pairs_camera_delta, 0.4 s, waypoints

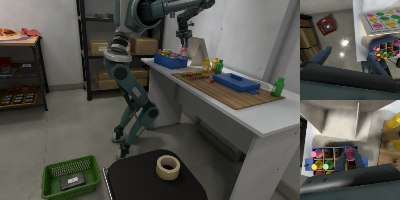R 267 -416 1388, 21 71 67, 72 35 -60, 25. L 200 -756 1645, -6 90 43, 9 43 -90, 110. Base. Camera 1119, 7 -90 -43

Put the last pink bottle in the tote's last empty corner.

R: position x=-3 y=+30 z=+13 rotation rx=+0.1 ry=+0.1 rz=+0.5 grip=-10 | L: position x=+0 y=+0 z=+0 | base forward=+0 left=+0 turn_left=+0.0
